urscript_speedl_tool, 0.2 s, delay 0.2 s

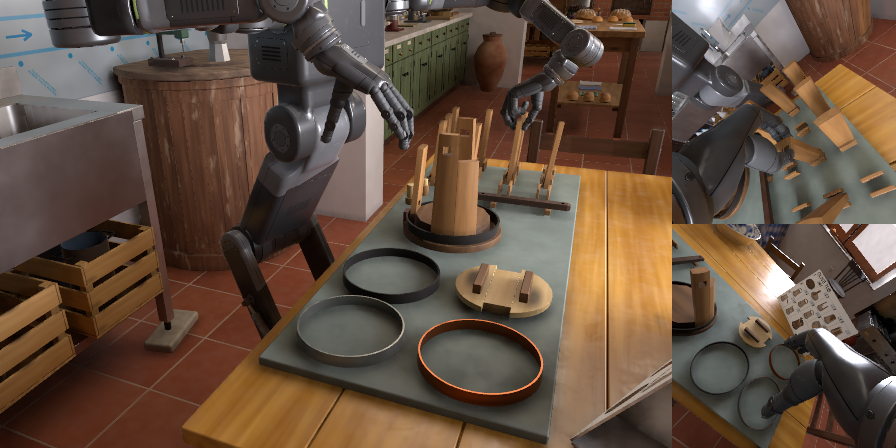R 39 222 810, 0 100 0, 98 0 -21, 96, tips 15 -12 123, 21 106 124, 4 106 125, -13 107 122, -28 104 102. L 450 351 1368, -6 100 3, 91 7 -41, 9, tips 15 -35 124, 24 -59 125, 6 -60 125, -10 -40 63, -21 -39 57. Base. Camera 1315, -1 41 91, 100 2 0

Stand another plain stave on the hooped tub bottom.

speedl(in_tool([0.000, 0.000, 0.000, 0.00, 0.00, 0.00]), a=5) # right
rq_move(0) # right
set_thumb([0.000, 0.000, 0.000]) # right
set_index([0.000, 0.000, 0.000]) # right
set_middle([0.000, 0.000, 0.000]) # right
set_ring([0.000, 0.000, 0.000]) # right
set_little([0.000, 0.000, 0.000]) # right
speedl(in_tool([0.000, -0.008, -0.067, 0.00, 0.00, 0.00]), a=5) # left
rq_move(255) # left
set_thumb([0.000, 0.000, 0.000]) # left
set_index([0.000, 0.000, 0.000]) # left
set_middle([0.000, 0.000, 0.000]) # left
set_ring([0.000, 0.000, -0.006]) # left
set_little([-0.002, -0.001, -0.005]) # left
set_base([0.000, 0.000, 0.00])
